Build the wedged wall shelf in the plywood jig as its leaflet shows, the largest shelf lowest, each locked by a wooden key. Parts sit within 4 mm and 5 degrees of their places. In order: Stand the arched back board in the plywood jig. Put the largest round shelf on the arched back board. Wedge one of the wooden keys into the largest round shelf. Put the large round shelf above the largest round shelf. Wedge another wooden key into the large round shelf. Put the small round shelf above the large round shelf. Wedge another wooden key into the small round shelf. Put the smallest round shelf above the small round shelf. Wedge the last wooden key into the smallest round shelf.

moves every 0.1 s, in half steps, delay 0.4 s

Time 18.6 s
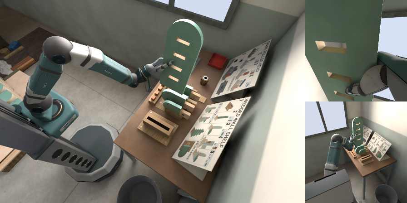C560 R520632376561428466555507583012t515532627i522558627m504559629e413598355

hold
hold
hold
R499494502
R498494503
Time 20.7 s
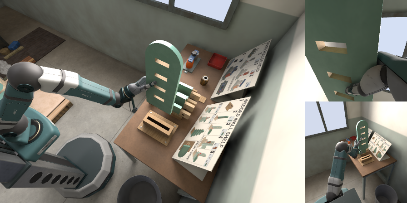C560 R497631343560427466554506584012t515532627i522558627m504559629e392598322

hold
hold
hold
R507504493503500499500 B500500500
R517518485507498500500
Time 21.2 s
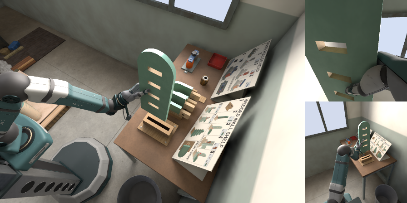C560 R494632338560427467554507584012t515532627i522558627m504559629e388598316

R525540476512496500500
R526560474514496500500
R518578483
R506584494503498499500
R500580500
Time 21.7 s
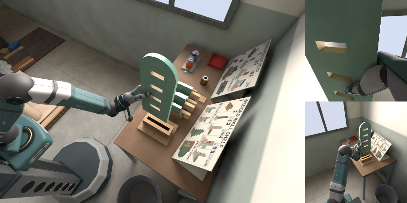C560 R497636334561430464553502585012t515532627i522558627m504559629e392601315

R499568502
R499548502
R499530502
R499512502
hold
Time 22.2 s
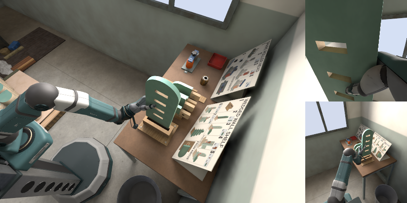C560 R499657332562432461552498585012t515532627i522558627m504559629e403616317

hold
hold
R499496502
R498496503
hold
hold
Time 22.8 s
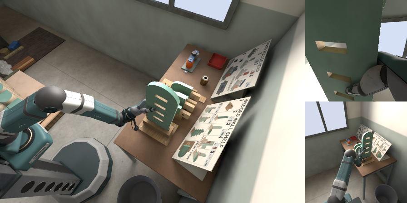C560 R499662332562432461552499585012t515532627i522558627m504559629e404619317

hold
R501502503
R502508501501498498500
R502510501
R503510499499500497500
R500512500
R499512502
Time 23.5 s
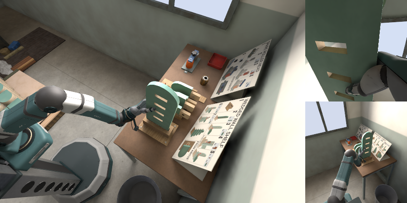C560 R499662332562432461552499585012t515532627i522558627m504559629e405619318

hold
hold
hold
R494502506496502495500
R488510507495502492500
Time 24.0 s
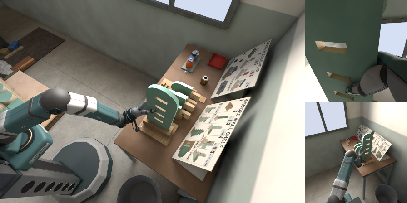C560 R500666332561431461552498585012t515532627i522558627m504559629e406623318

R490524508497502493500
R494534506499500494500
R498540503
R499538502
R499528502
R499518502
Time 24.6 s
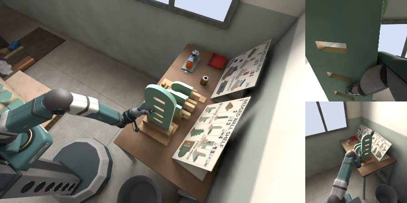C560 R498670333558429462553498585012t515532627i522558627m504559629e408628319

R500508500
hold
hold
R498502499t498505498i499491497m500493497
Rt501500500i500499500m500499500
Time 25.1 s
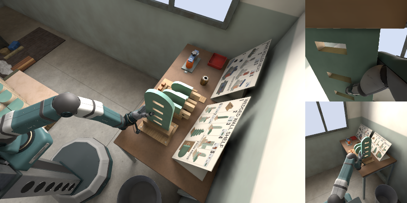C560 R498678333558428462553497585012t515532627i522558627m504559629e410634320

Rt500498500i500502500m500502500
Rt500498500i500505500m500505500
Rt500495499i500511500m500510499
Rt500488497i499515498m500515497
Rt500490496i499510498m500510497
Rt500496498i499504498m500504498
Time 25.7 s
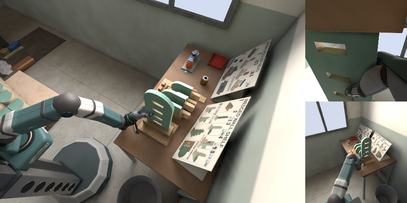C560 R498678334558428462553497585017t515528627i523559627m504560629e411635320

Rt500502500m500499499
R500500500
hold
hold
R493498503499500502500
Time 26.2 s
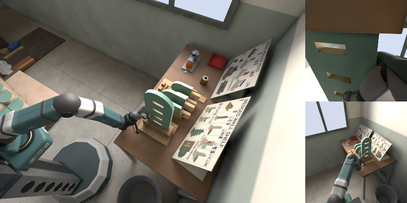C560 R498678334558428462553497585039t515519624i521572625m504573626e411635320

R485496509499498504500i500499500
R466492519497496508500
R446486532497492512500
R430482538496488517500
R425478535499486521500
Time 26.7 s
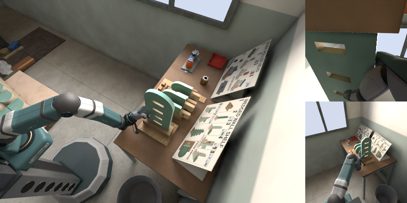C560 R496678334559428462552498585035t515522625i521572625m504572625e410633320

R433478523502486525500
R446480506508486532500
R458480492513488535500
R464482486516492534500
R467482485516492534500
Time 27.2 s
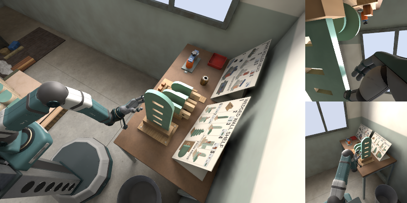C560 R480674343574439470543507590035t515522625i521571625m504572625e401616324

R468482486515494536500
R468480484515496536500
R468480484516498534500
R469480485516498534500
R471480486516500537500
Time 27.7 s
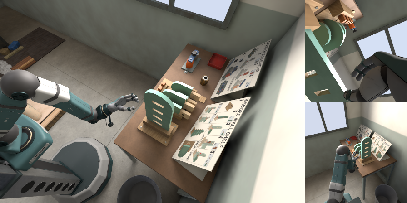C560 R471671340591469471533507594035t515522625i521571625m504572625e386597319

R469480485516502537500
R469482485518504535500
R470482488518504535500
R472482489516506534500
R473482487514506533500
